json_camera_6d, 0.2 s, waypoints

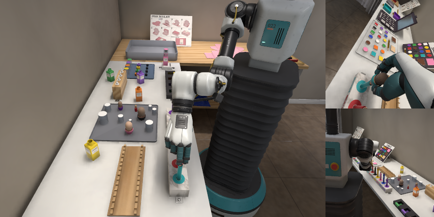R 60 146 609, -4 83 56, -12 55 -83, 25, tips 15 26 124, 24 65 125, 6 65 125, -10 42 56, -22 41 51. Base. Camera 620, 3 -82 -57
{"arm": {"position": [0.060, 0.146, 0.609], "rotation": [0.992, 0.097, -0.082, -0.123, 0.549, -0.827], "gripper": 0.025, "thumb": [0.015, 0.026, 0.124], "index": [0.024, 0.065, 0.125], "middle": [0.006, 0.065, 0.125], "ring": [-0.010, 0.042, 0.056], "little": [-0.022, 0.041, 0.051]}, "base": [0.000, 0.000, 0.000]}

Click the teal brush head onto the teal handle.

{"arm": {"position": [0.059, 0.152, 0.612], "rotation": [0.992, 0.097, -0.082, -0.122, 0.550, -0.826], "gripper": 0.010, "thumb": [0.017, 0.043, 0.120], "index": [0.023, 0.056, 0.123], "middle": [0.006, 0.058, 0.122], "ring": [-0.010, 0.042, 0.056], "little": [-0.021, 0.041, 0.051]}, "base": [0.000, 0.000, 0.000]}
